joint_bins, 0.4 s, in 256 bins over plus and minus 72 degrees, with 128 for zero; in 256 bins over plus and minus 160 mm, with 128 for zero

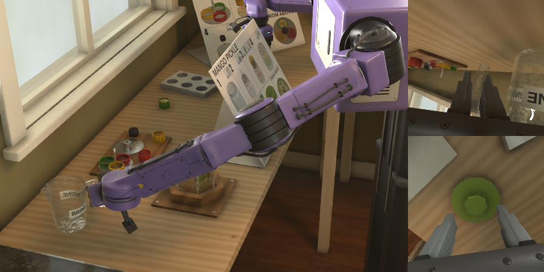R joints 120 139 57 123 28 113 -86, 229 -538 90, 0 0 -100, 64 -77 0, 64. L joints 75 31 67 46 10 -52 -88, 680 163 58, 33 -78 -53, 92 39 -1, 17. Torso joints 814. Base. Camera 466 1516 944, -2 -88 -48, -100 4 -3

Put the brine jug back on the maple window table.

127 127 120 124 130 116 127 173 127 127 128 126 128 127 128 87 131 128 128 128
